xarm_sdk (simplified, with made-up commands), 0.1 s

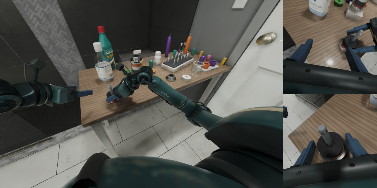R 494 -32 50, 43 68 -60, 84 -54 -1, 72. L 492 87 113, 61 -56 -56, -67 -74 1, 80. Base. Head -23 42. Camera 107 -32 371, 69 -29 -67, -38 -92 0
right.set_servo_cartesian([494.1, -31.7, 49.7, -179.3, -53.2, 56.9])
right.set_gripper_position(556)
left.set_servo_cartesian([492.2, 86.9, 112.9, 178.5, -55.6, -40.6])
left.set_gripper_position(616)
base.move(0.0, 0.0, 0.0)
head.move(-22.6, 41.9)

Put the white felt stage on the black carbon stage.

right.set_gripper_position(616)
base.move(0.0, -0.1, 0.0)
